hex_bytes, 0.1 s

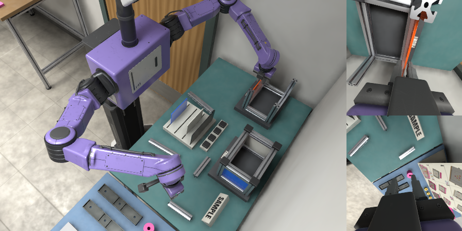R -2 941 287, 1 100 0, 54 0 -84, 38. L 470 1085 913, 15 97 19, -79 0 62, 17. Base. Camera 1239, 1 84 54, 100 -1 0

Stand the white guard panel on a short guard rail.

80080080080080080099A7E280875A800800800ADE800800800
